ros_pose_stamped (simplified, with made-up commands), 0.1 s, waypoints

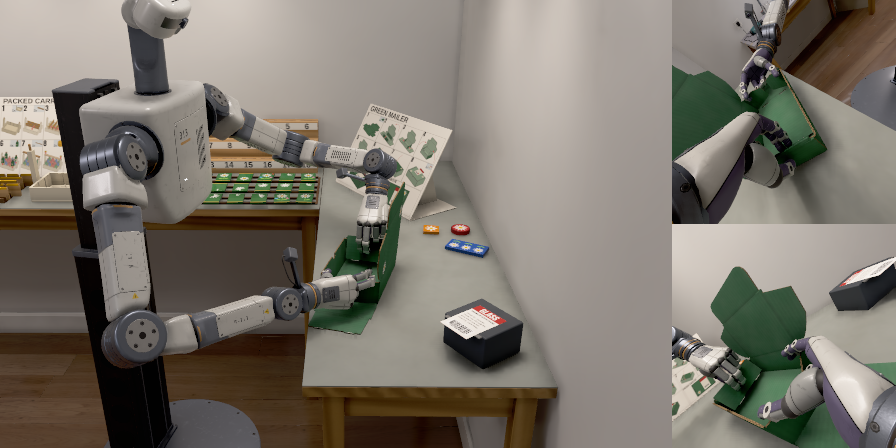R 480 27 864, 3 97 -25, 100 0 9, 85, tips 23 -2 125, 24 98 126, 10 98 125, -10 41 65, -21 40 59. L 491 225 849, 0 -1 -100, 3 100 -1, 19, tips 16 -32 123, 24 -66 125, 7 -67 125, -10 -41 63, -21 -40 57. Base. Camera 736 -1294 1594, -19 89 -40, 98 21 0
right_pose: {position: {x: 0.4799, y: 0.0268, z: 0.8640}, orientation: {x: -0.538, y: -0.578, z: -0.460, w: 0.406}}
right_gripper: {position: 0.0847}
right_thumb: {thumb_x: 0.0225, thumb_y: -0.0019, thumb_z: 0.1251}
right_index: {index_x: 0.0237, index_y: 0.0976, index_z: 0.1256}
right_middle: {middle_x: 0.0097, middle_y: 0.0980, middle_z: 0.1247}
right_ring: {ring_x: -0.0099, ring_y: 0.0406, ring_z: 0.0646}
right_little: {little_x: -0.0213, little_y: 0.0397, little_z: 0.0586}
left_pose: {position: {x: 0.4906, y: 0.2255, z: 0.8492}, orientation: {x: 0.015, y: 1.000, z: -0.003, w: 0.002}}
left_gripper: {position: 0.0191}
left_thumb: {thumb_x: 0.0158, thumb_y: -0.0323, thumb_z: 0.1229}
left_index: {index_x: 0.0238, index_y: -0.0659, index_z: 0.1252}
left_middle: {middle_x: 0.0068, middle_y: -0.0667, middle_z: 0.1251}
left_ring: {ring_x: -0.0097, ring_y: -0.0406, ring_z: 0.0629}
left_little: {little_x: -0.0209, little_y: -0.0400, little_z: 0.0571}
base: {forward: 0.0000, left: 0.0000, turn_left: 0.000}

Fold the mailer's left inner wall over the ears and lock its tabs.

right_pose: {position: {x: 0.4799, y: 0.0268, z: 0.8540}, orientation: {x: -0.539, y: -0.577, z: -0.459, w: 0.407}}
right_gripper: {position: 0.0844}
right_thumb: {thumb_x: 0.0149, thumb_y: -0.0022, thumb_z: 0.1247}
right_index: {index_x: 0.0236, index_y: 0.0971, index_z: 0.1256}
right_middle: {middle_x: 0.0064, middle_y: 0.0962, middle_z: 0.1252}
right_ring: {ring_x: -0.0100, ring_y: 0.0406, ring_z: 0.0642}
right_little: {little_x: -0.0210, little_y: 0.0397, little_z: 0.0587}
left_pose: {position: {x: 0.4922, y: 0.2279, z: 0.8412}, orientation: {x: 0.010, y: 1.000, z: -0.001, w: 0.000}}
left_gripper: {position: 0.0033}
left_thumb: {thumb_x: 0.0157, thumb_y: -0.0327, thumb_z: 0.1227}
left_index: {index_x: 0.0233, index_y: -0.0639, index_z: 0.1242}
left_middle: {middle_x: 0.0065, middle_y: -0.0629, middle_z: 0.1238}
left_ring: {ring_x: -0.0098, ring_y: -0.0410, ring_z: 0.0639}
left_little: {little_x: -0.0206, little_y: -0.0400, little_z: 0.0571}
base: {forward: 0.0001, left: 0.0000, turn_left: -0.001}
